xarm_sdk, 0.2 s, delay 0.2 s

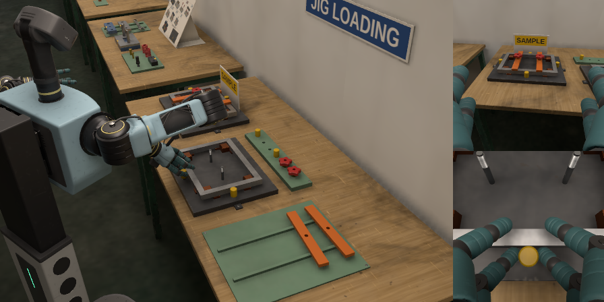R 392 -139 62, 61 -35 -72, -49 -87 1, 31, tips 19 -23 131, 19 24 131, -19 16 133, -19 -17 133. L 354 402 266, 90 -42 -12, -42 -91 1, 112, tips 19 66 131, 19 -66 131, -19 -66 131, -19 66 131. Base. Camera -534 -1113 966, 64 55 -54, 63 -78 -4
right.set_servo_cartesian([392.3, -138.9, 61.6, 179.6, -44.3, -29.3])
right.set_gripper_position(233)
right.move_thumb(18.6, -23.2, 131.3)
right.move_index(18.6, 23.6, 131.2)
right.move_middle(-18.6, 16.4, 133.2)
right.move_ring(-18.6, -16.7, 133.2)
left.set_servo_cartesian([353.8, 401.9, 266.5, 177.1, -83.0, -22.1])
left.set_gripper_position(850)
left.move_thumb(18.6, 66.1, 131.0)
left.move_index(18.6, -66.1, 131.0)
left.move_middle(-18.6, -66.1, 131.0)
left.move_ring(-18.6, 66.2, 131.0)
base.move(0.0, 0.0, 0.0)

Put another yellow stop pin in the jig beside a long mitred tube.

right.set_servo_cartesian([392.5, -139.0, 64.4, 179.6, -44.2, -29.3])
right.move_index(18.6, 23.7, 131.2)
right.move_middle(-18.6, 7.4, 130.6)
right.move_ring(-18.6, -7.4, 130.4)
left.set_servo_cartesian([354.0, 401.7, 266.5, 176.8, -83.0, -21.9])
